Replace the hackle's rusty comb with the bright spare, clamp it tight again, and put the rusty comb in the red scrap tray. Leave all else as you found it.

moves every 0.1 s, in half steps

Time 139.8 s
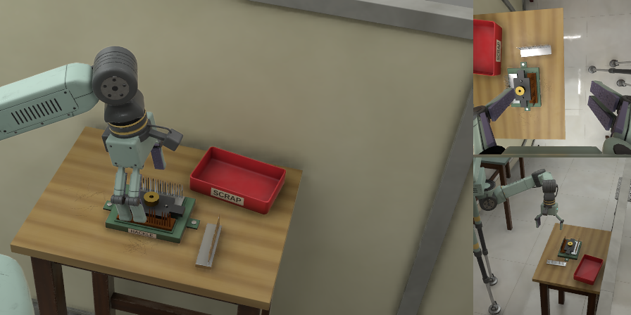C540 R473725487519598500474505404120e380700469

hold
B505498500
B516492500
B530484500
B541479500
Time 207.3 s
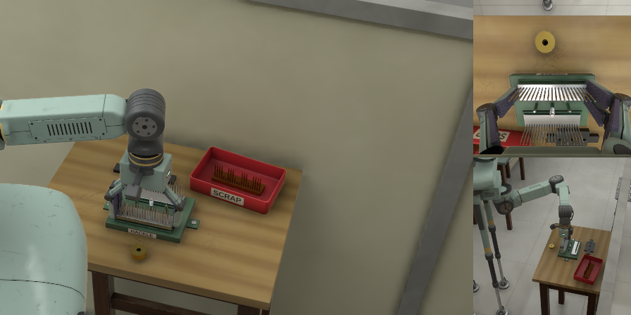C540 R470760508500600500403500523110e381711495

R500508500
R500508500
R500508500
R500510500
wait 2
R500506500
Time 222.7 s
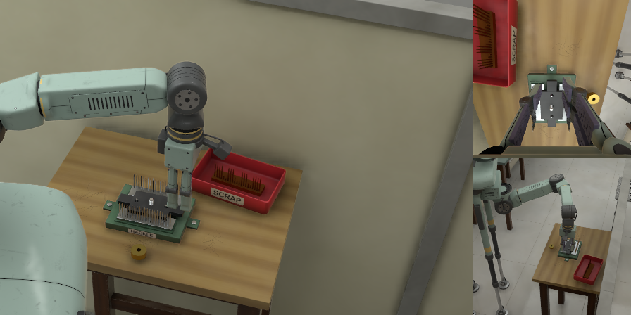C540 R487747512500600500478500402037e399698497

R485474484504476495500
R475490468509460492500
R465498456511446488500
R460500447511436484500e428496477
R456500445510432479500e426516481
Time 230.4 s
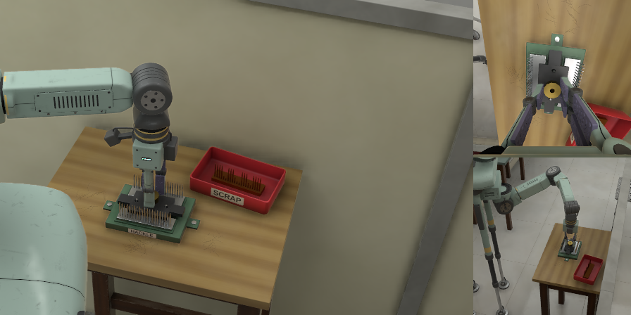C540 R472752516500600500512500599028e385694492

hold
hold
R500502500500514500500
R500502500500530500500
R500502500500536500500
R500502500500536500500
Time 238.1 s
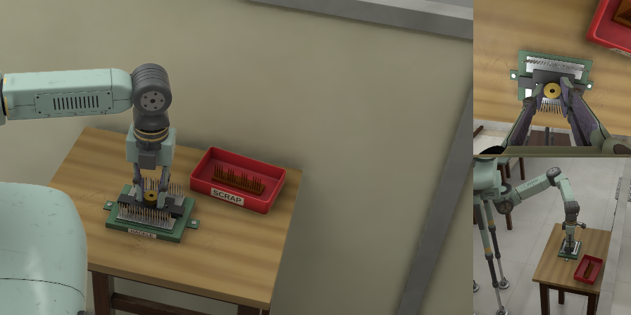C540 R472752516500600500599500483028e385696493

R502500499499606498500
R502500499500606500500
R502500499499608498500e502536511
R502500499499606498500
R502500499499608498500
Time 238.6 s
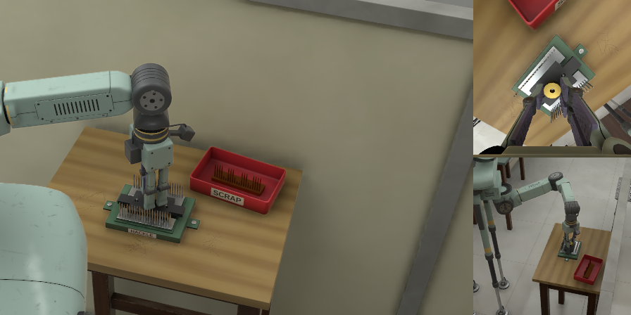C540 R472752516500600500540500408028e385704495

R502500499499606498500
R502500499499606498500e500500500
R502500499499608498500
R501500497500608500500
R501500497500608500500e499494498
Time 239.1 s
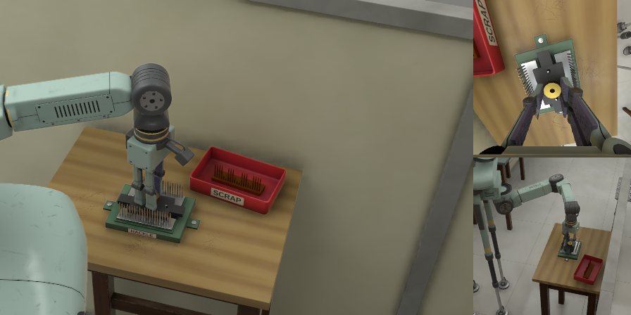C540 R472752516500600500444500417028e385707496

R501500497497606499500e497482495
R499500498498608501500
R499500498500608500500
R499500498500608500500e500500500
R499500498498606501500e502492499
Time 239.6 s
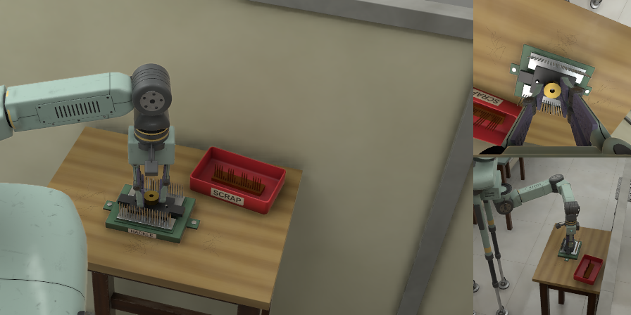C540 R472752516500600500400500502028e385706496

R499500498500604500500
R499500498500606500500
R500500500498604501500
R500500500500588500500
R500500500500570500500
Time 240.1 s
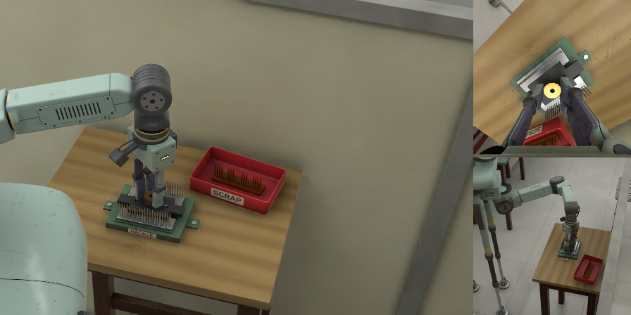C540 R472752516500600500442500582028e386710497

R500500500500538500500
R500500500500514500500
hold
hold
R500500500500498500510
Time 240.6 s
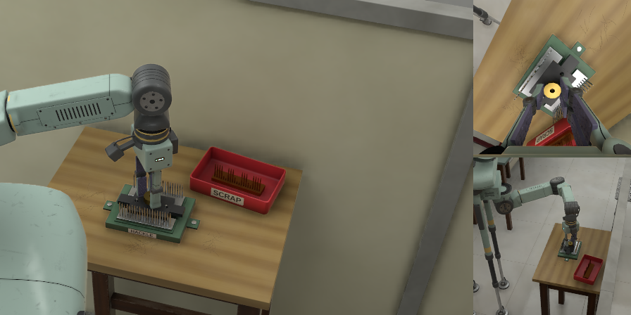C540 R472752516500600500458500591028e386711497

R500500500500492500507
R500500500500470500500
R500500500500446500500
R500500500500422500500
R500500500500404500500
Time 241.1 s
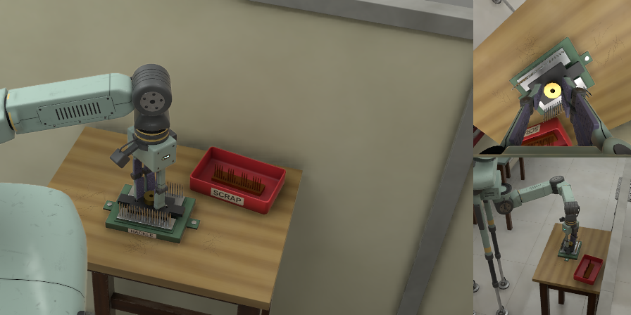C540 R472752516500600500427500568036e386709496

R498500501500394500500
R500500500500390500500
R500500500500394500500
R500498500500396500500
R499500498500394500500
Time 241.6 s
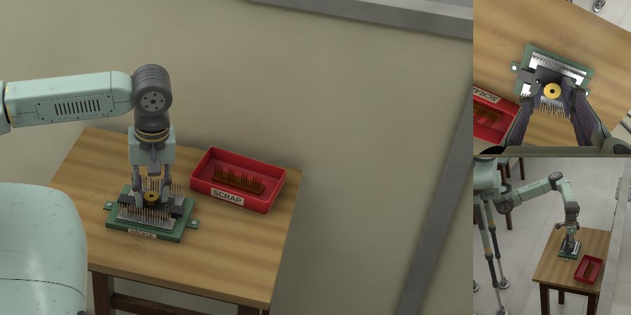C540 R472752516500600500403500476036e385702495

R500500500500392500500
R500500500500394500500
R500500500500392500500
R500498500500392500500
R498500501500394500500e499498498
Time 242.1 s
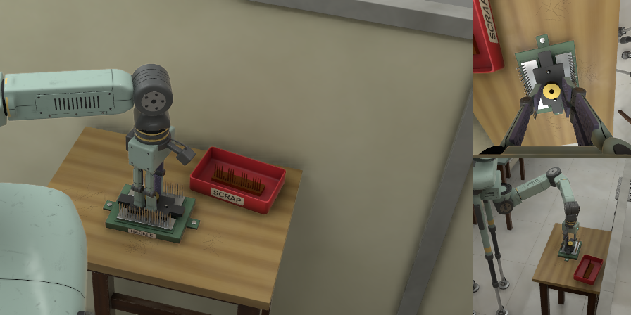C540 R472752516500600500467499406036e385695492

R500500500500392500500
R500500500500394500500e498504501
R500498500500392500500e498504501
R500500500500394500500
R500500500500394500500e500500500
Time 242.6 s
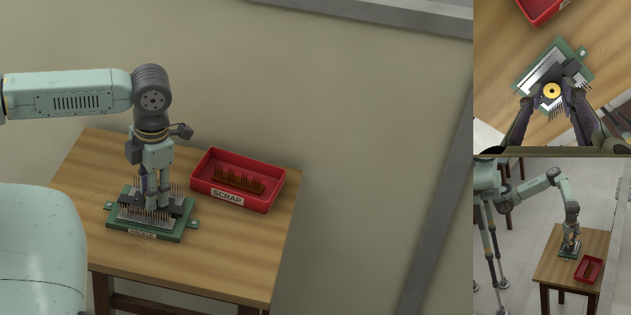C540 R472752516500600499562499422036e385694492

R502500499500392500500e498504501
R500502500500394500500e499508503
R500500500500396500500e499506503
R500500500500410500500
R500500500500430500500
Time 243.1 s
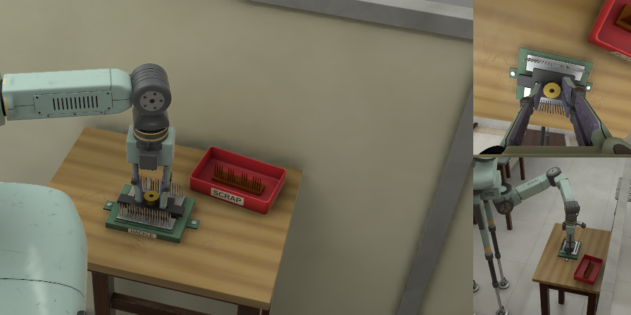C540 R472752516501600500600499505036e384695492

R500500500500460500500
R500500500
hold
hold
R500500500500502500486
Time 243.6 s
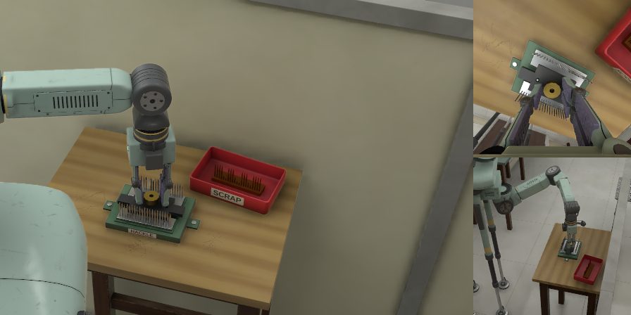C540 R472752516501600500598499522036e385693492

hold
R500500500500504500500
R500500500500508500500
R500500500500528500500
R500500500500554500492
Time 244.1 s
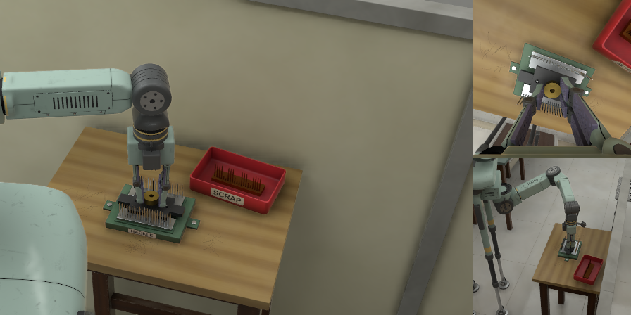C540 R472752516500600500600500506029e384694492

R500500500500580500500
R500500500500596500500
R502500499500606500500e500536512
R502500499500606500500
R502500499500608500500
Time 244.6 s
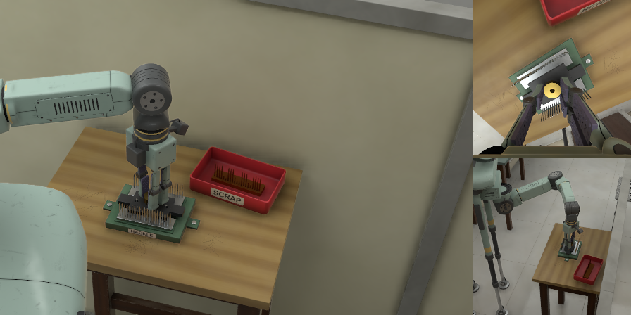C540 R472752516500600499565500424029e385702494

R502500499499606498500
R502500499499606498500
R502500499499608498500
R502500499499608498500e500500500
R502500499499608498500
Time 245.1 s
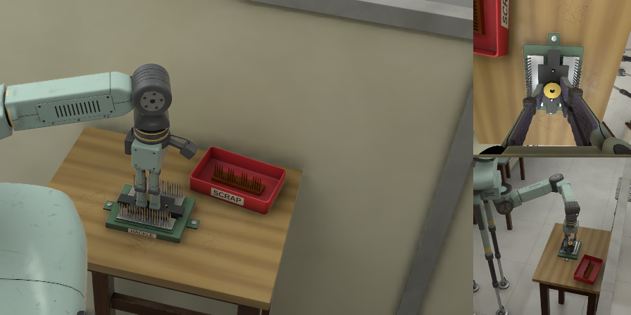C540 R472752516500600500472500404029e385706496

R502500499499606498500
R501500497499608498500e500500500
R501500497499606498500e500482496
R501500497500608500500
R501500497500606500500
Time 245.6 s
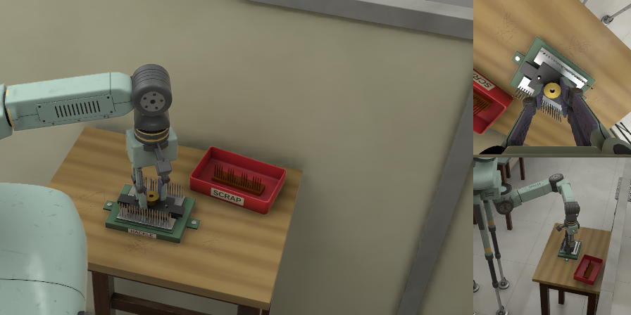C540 R472752516500600500404500471029e385706496

R501500497500606500500e500500500
R499500498500608500500e499494498
R499500498500604500500
R499500498500608500500
R499500498500604500500
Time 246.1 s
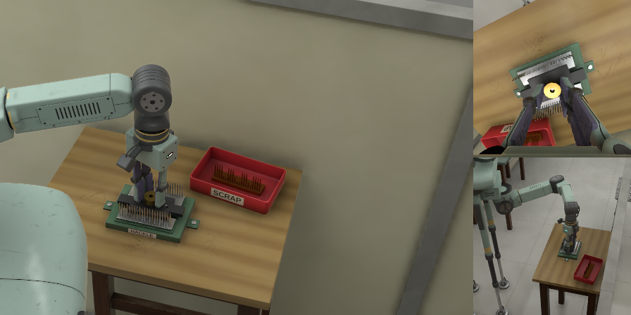C540 R472752516500600500424500565029e385708496

R499500498498590501500
R499500498498570501500
R499500498500538500500
hold
hold
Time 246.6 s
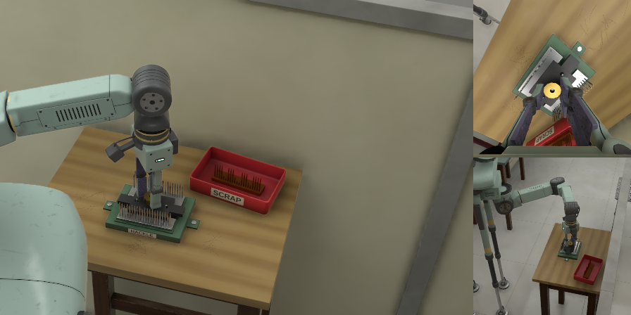C540 R472752516500600500457500590029e386711497

R500500500500498500510
R500500500500494500507
R500500500500472500500
R498500501500444500500
R498500501500420500500
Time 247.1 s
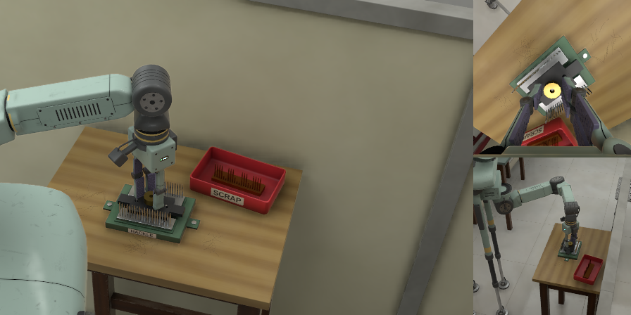C540 R472752516500600500433500575036e386710497

R500500500500402500500
R500500500500394500500
R500498500500394500500
R500500500500392500500
R500500500500394500500
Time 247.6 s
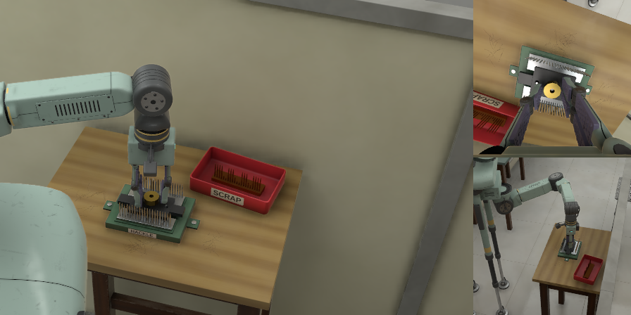C540 R472753516499600500401499485036e385704495

R500500500499392498500
R500498500500394500500
R500500500500392500500
R500500500500394500500
R498500501500394500500
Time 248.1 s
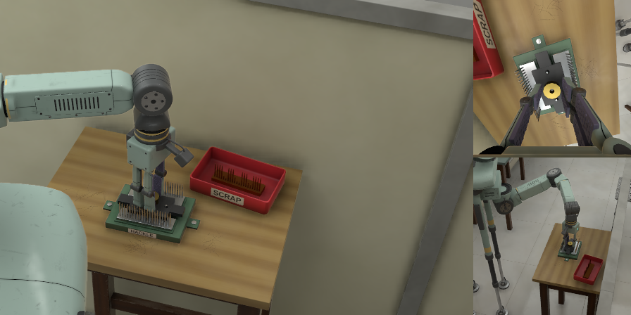C540 R472752516500600499458499409036e385697493

R500500500500394500500e500490496
R500500500500392500500e499496498
R502500499500392500500e498504501
R500498500500392500500e498504501
R500500500500394500500
